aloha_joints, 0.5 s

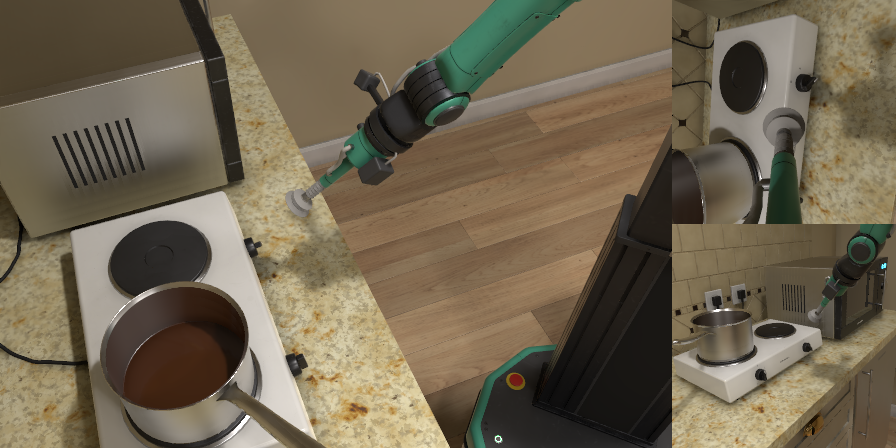R joints 75 44 0 102 -38 -10 -85, 252 -601 180, 28 -61 -74, -67 43 -61, 40. Torso joints 891. Camera 829 -272 915, -59 -27 -76, -41 91 -1
[1.309, 0.760, 0.006, 1.786, -0.662, -0.181, -1.481, 1.00, 0.891]

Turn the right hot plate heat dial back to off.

[1.496, 0.988, 0.037, 1.679, -0.835, -0.634, -0.975, 1.00, 0.891]
